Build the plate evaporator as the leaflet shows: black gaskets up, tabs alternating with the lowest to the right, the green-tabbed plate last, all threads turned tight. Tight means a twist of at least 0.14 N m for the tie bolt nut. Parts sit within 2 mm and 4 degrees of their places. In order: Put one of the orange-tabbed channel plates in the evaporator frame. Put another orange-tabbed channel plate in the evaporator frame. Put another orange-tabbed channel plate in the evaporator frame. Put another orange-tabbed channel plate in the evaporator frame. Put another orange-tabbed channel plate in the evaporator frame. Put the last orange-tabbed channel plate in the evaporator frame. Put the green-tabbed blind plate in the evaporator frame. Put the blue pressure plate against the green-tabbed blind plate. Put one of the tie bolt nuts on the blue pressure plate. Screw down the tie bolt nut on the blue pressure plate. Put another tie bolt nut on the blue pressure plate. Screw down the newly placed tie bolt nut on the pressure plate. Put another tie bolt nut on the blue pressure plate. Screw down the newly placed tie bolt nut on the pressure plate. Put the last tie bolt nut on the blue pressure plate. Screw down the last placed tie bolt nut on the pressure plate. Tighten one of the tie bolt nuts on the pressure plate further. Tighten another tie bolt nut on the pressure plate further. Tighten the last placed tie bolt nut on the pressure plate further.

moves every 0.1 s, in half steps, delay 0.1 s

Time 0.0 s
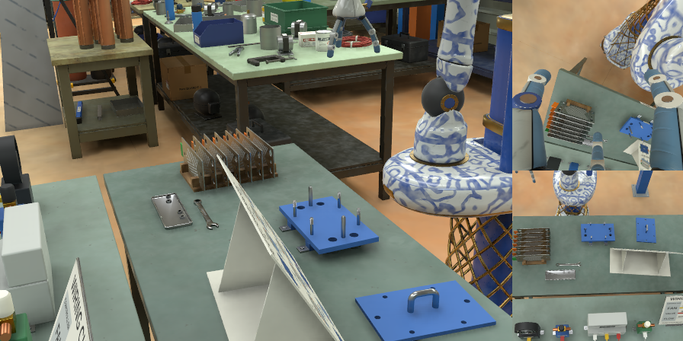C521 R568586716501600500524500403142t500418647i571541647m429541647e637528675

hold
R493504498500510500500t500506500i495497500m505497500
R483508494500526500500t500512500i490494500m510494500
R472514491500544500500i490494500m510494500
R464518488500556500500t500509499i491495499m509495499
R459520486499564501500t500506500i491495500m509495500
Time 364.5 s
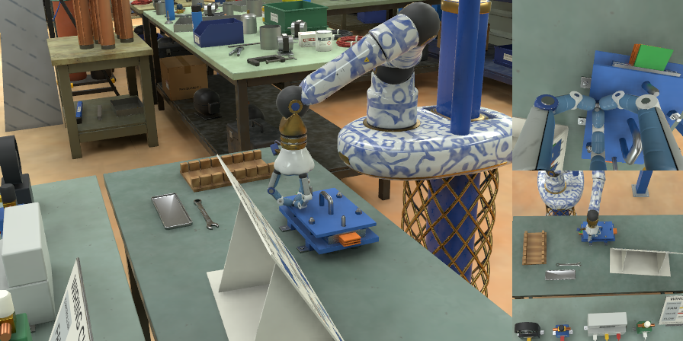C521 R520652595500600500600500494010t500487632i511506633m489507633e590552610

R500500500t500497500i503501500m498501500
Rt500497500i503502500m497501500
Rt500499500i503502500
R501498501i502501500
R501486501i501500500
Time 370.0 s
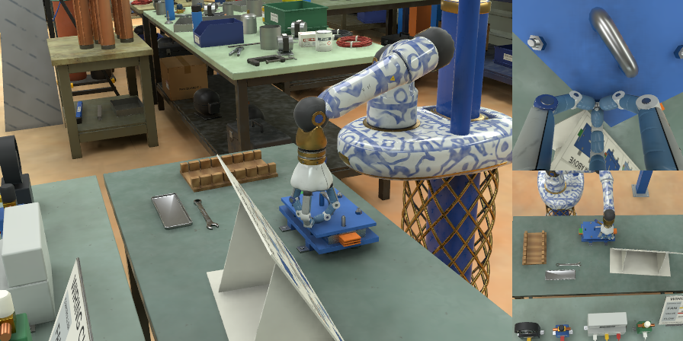C521 R527652571500600500565500424008t500488632i510506632m491505632e598565605

Rt500511492i486491488m514492488
Rt500513491i484490486m516491486
Rt500514490i482489484m517490484
Rt500515489i481488483m518489483
R501500501500504500500
R501500501500514500500
R501500501500520500500
R501500501500522500500
R501502501499522499500
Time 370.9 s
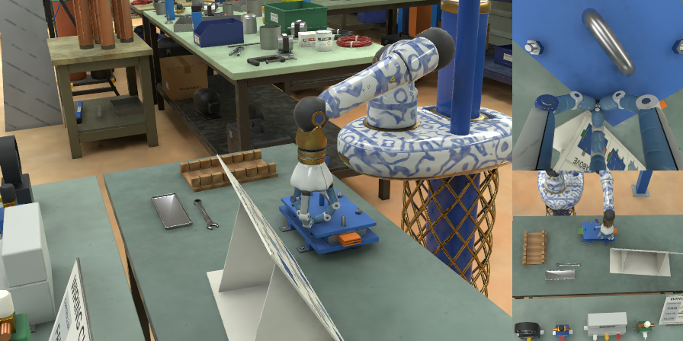C521 R527652571499600500559500419008t500488632i511506632m491506632e598565604

R501502501499522499500
R501502501500522500500
R501502501500522500500
R501502501500518500500
Ri480489482m517487482
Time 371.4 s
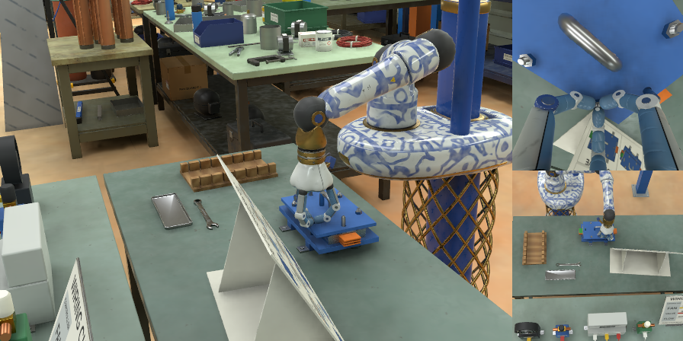C521 R527652571500600500541500409009t500487633i512505633m491507633e598566604

R501502501500504500500
hold
hold
R500500500500500500500
Rm517486482
hold
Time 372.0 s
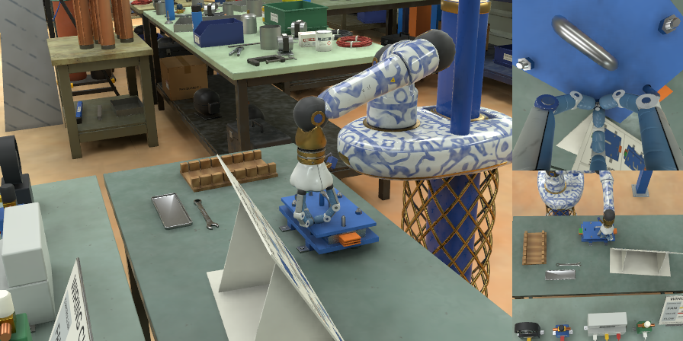C521 R527652571500600500540500408009t500487633i512505633m491507633e598566604

hold
Rt500510493i486493490m511491490
Rt500502499i497499499m502498499
Rt500499500i501500500m499500500
Rt500498500i501501500m498501500
Rt500497500i502501500
Rt500497500i502502500m497501500
Rt500496500i503502500m497502500
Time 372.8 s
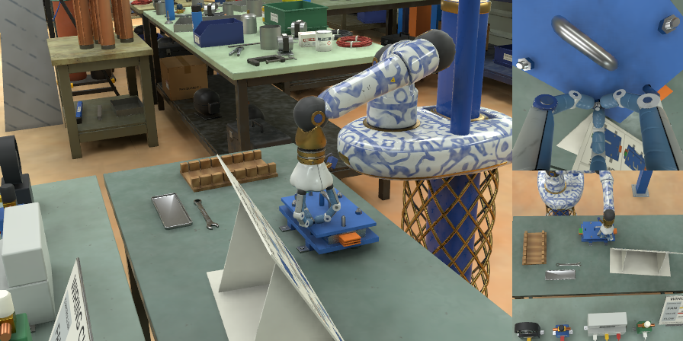C521 R527652571500600500540500408013t500485633i514506633m490508633e598566604

Rt500498500i502502500m496502500
Ri501501500m497501500
hold
R500494500i499501500
R501484501500502500500m500499500
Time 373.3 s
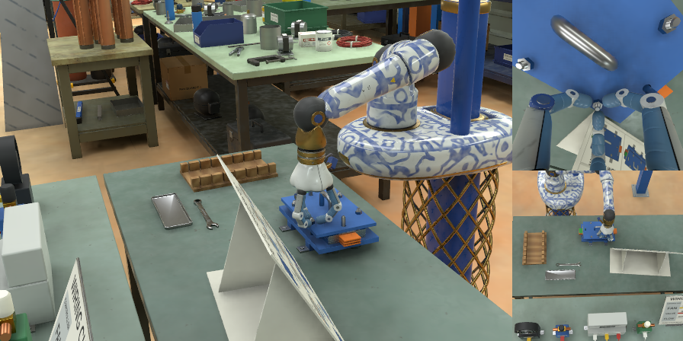C521 R527652571500600500539500408019t500482633i516508633m486510633e598566604

R501474501
R501468501
R500472500
R500484500
R500494500
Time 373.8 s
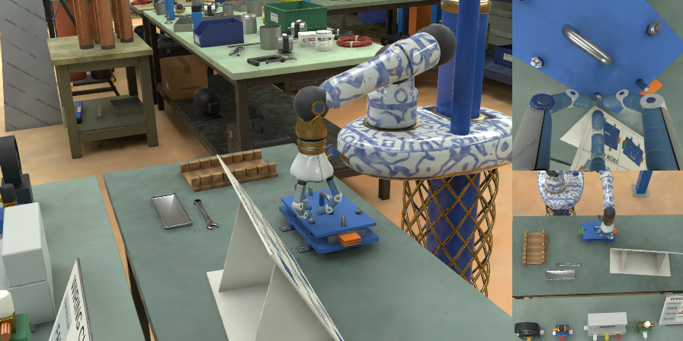C521 R527646571499600500539500408019t500482633i515508633m486509633e599563605

hold
hold
R500478500t500497500i504502500m496502500
R500454500t500491500i508505500m491505500
R500432503t500488500i511506500m489506500
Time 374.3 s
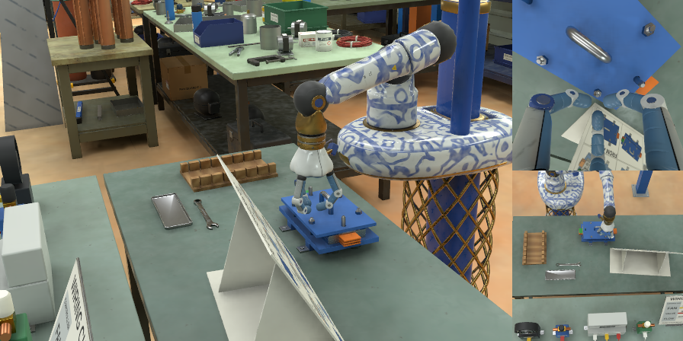C521 R527642571499600500539500408022t500481633i516509633m484509633e599562606

R500424503
R501430501
R500446500
R499470501t500500499
R499490501
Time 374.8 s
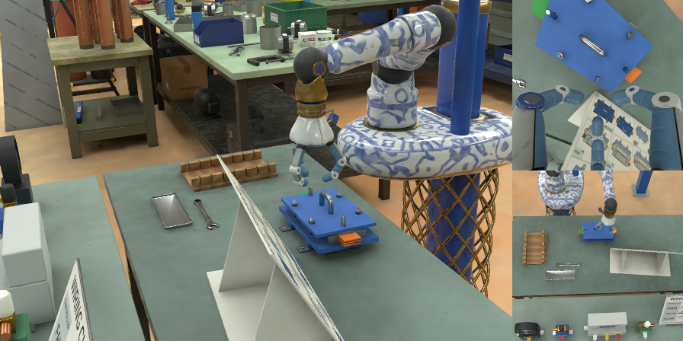C521 R528626571499600500539500408044t500470633i526515633m474515633e599554609

hold
hold
hold
hold
hold
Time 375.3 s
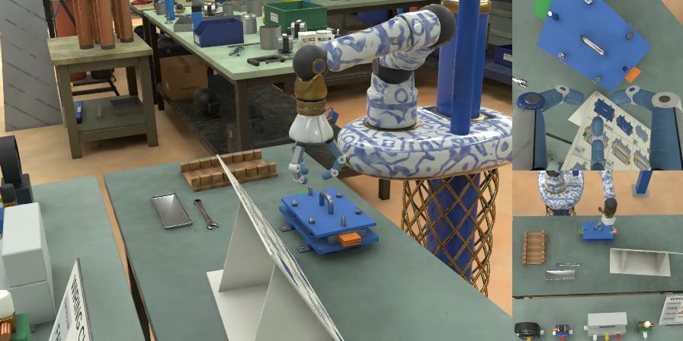C521 R527626571500600500539500408044t500470632i526515633m474515633e599553609

hold
hold
hold
hold
hold
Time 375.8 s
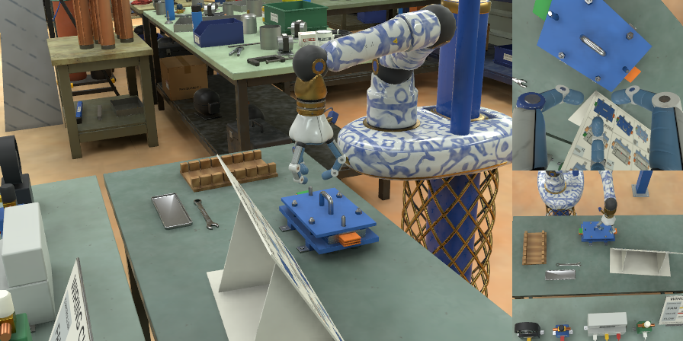C521 R527626571500600500539500408044t500470632i526515633m474515633e599553609

done
